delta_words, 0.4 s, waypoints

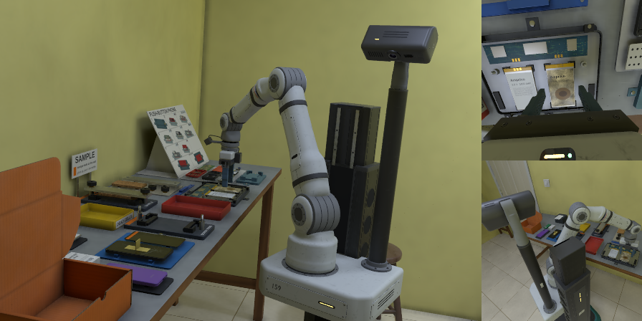R -19 455 1890, 0 100 0, 24 0 97, 66. Base. Camera 502, 1 19 98, 100 -7 0

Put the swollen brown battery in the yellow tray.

R down 20 B500500500
